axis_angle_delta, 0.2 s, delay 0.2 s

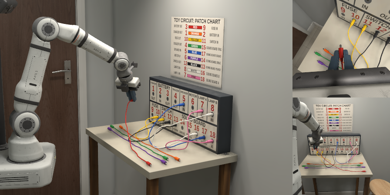R 546 229 170, 28 40 -87, 82 -58 0, 11. Base. Camera 327 -1771 592, 14 97 -20, 99 -14 1

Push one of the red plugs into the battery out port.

position: 7.0 -1.8 1.1; rotation: 0.00 -0.01 -1.00 17.3; gripper: 0.0
base: 0.0 0.0 0.0
